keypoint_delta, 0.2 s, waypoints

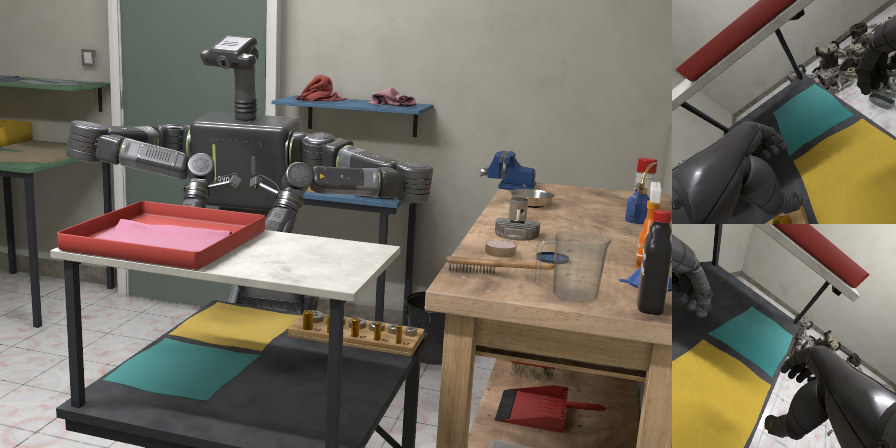R -328 586 1925, 8 100 -5, -28 -3 -96, 64, tips 15 7 124, 21 87 126, 4 86 126, -13 86 122, -28 89 109. L -152 584 1866, -10 99 2, 35 2 94, 64, tips 15 -7 124, 21 -86 126, 4 -87 125, -13 -87 122, -27 -89 109. Base. Camera 767, 1 25 97, 100 -3 0

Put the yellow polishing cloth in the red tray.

R505536513498500495500500504t500500500i500500500m500500500r500499500l500500500 L504536512t500500500i500500500m500500500r500501500l500500500 B500500500
